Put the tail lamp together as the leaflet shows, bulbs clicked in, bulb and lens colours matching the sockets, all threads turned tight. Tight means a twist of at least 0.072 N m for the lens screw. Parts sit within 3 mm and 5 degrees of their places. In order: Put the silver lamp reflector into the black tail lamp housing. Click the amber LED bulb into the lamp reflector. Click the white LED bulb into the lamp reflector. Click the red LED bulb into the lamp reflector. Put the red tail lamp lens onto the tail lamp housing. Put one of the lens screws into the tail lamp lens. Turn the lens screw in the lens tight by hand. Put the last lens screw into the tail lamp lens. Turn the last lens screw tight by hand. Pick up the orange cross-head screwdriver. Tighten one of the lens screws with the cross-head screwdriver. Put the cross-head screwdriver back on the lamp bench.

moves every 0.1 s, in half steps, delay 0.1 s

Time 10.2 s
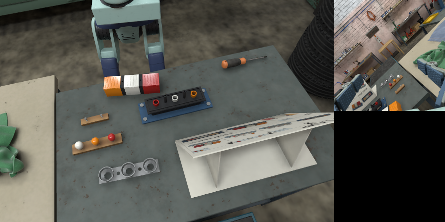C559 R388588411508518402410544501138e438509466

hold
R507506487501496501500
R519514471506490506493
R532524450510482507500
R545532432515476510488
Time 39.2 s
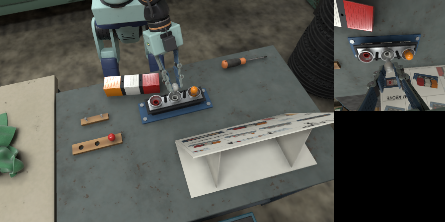C559 R505647358520591463589500546023e454516426

R500526500
R500522500
R500520500
R500516500
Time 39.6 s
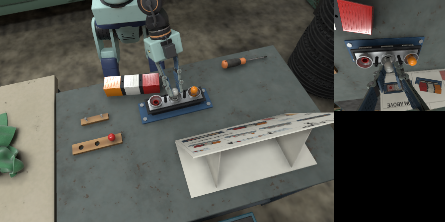C559 R505653358520591463589499546023e460518423

R500516500
R500516500
R500514500
R499516501
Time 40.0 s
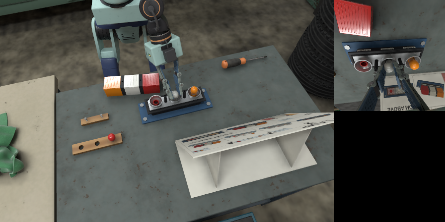C559 R505657358520591463589499547023e466519422

R500522500
hold
R499520499
hold
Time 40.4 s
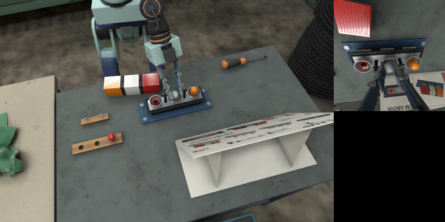C559 R505657358521590462589499546023e471519424

hold
R500514500
R499508499
R499502499
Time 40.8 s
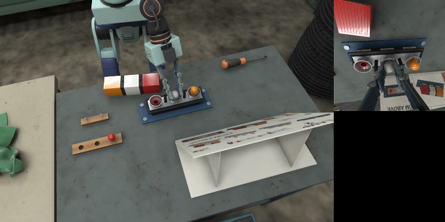C559 R505657358520590462589499546023e470519424

R499496499e461500485
R500494500e469498488
Re487498496
hold
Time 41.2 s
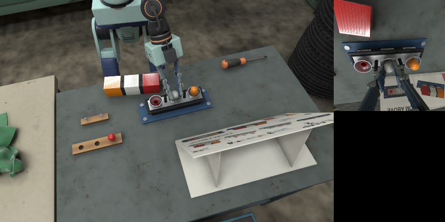C559 R505657358520591464589499546023e464519421

hold
R497496500
R497498500500500500510
R499498501500500500508
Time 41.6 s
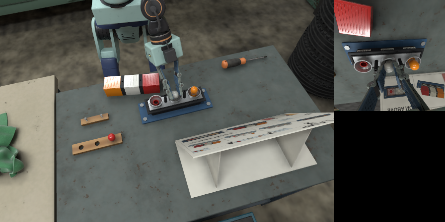C559 R505657358520591464589499546024e463519421

R499500501
hold
hold
hold
R499482499
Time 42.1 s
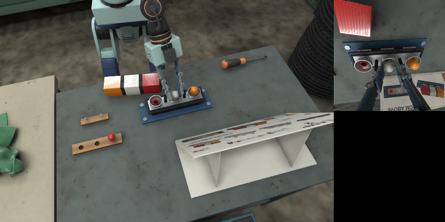C559 R505657358520591463589499546032e463519421

R493462496
R471454484500502500500
R451460469500506500504
R433478456501508499500
